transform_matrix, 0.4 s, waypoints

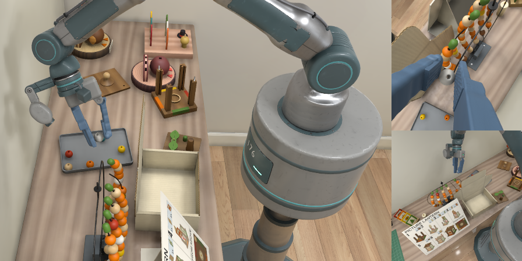R 588 -90 329, -25 49 -84, 97 6 -25, 23. Base. Camera 734 757 1218, -32 -64 -70, -93 35 10
matrix: 0.070 0.967 -0.245 0.588 0.872 0.060 0.486 -0.090 0.485 -0.248 -0.839 0.329; gripper: 0.023
base: 0.000 0.000 0.000

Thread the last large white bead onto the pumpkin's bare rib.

matrix: 0.214 0.935 -0.284 0.602 0.872 -0.052 0.487 -0.003 0.441 -0.352 -0.826 0.335; gripper: 0.000
